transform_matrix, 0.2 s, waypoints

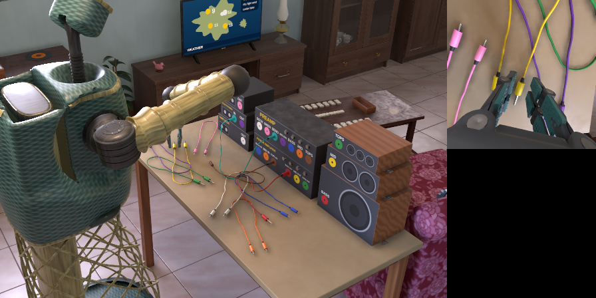R 554 283 41, 0 -1 -100, -89 45 0, 30. Base. Camera -527 -1670 1350, 49 70 -52, 83 -56 1
matrix: -0.452 -0.892 0.002 0.554 -0.892 0.452 -0.006 0.283 0.004 -0.004 -1.000 0.041; gripper: 0.030
base: 0.000 0.000 0.000

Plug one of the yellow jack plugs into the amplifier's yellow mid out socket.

matrix: -0.462 -0.887 0.001 0.554 -0.887 0.462 -0.006 0.283 0.004 -0.004 -1.000 0.031; gripper: 0.019
